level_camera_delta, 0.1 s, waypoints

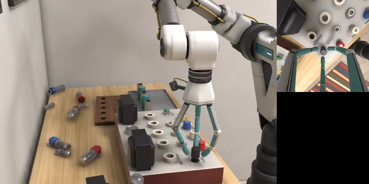R 156 467 811, 0 100 -1, 95 0 32, 38, tips 0 -25 199, 22 13 199, -22 13 200. Base. Camera 570, 0 34 94, 100 1 0

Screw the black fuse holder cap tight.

R500500500500408500501t500500500i500500500m501499500 B500499500
